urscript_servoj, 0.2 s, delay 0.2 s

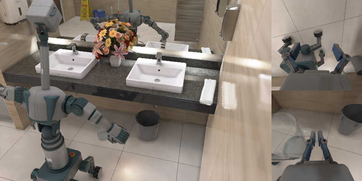R joints 17 58 -59 96 -88 -26 141, 446 -286 433, 84 35 -42, 36 -93 -5, 8. L joints 83 83 -125 137 38 -57 -31, 234 334 502, -1 0 -100, 97 -23 -1, 96. Torso joints 136. Base. Camera -882 -915 1842, 79 24 -56, 29 -96 0
servoj([0.3006, 1.0134, -1.0228, 1.6795, -1.5373, -0.4549, 2.4530]) # right
rq_move(233) # right
servoj([1.4471, 1.4403, -2.1779, 2.3935, 0.6594, -0.9955, -0.5462]) # left
rq_move(0) # left
set_torso([0.136])
set_base([0.000, 0.000, 0.0000])

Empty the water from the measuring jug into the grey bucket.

servoj([0.3038, 1.0185, -1.0236, 1.6806, -1.5457, -0.4511, 2.4746]) # right
rq_move(255) # right
servoj([1.4478, 1.4416, -2.1775, 2.3959, 0.6607, -0.9977, -0.5460]) # left
set_base([0.000, 0.000, -0.0001])
